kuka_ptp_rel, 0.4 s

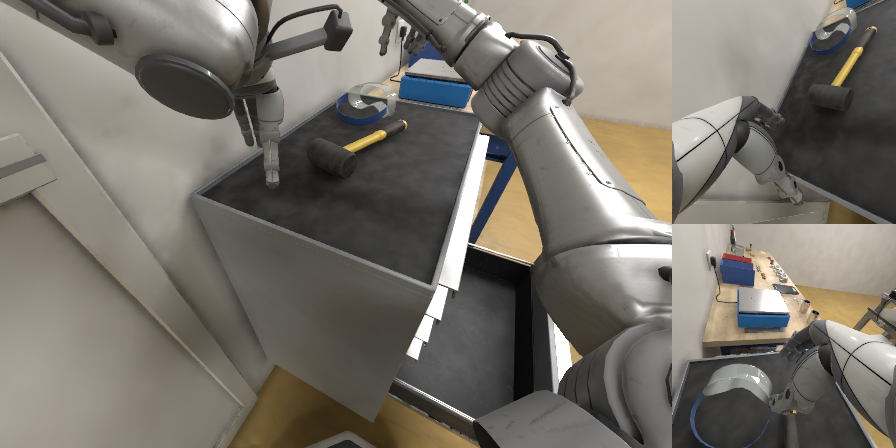R joints 90 49 -50 64 43 -108 102, 812 -398 779, 33 7 -94, 21 -98 0, 64, tips 12 10 134, 25 91 135, 7 91 135, -11 91 131. L joints 150 42 -111 127 97 -56 108, 501 -43 708, 0 0 -100, -100 0 0, 104, tips 9 10 133, 25 -112 135, 6 -113 135, -11 -113 131. Torso joints 566. Camera 134 -27 904, 69 -22 -69, -30 -95 0

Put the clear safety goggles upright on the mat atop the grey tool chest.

END
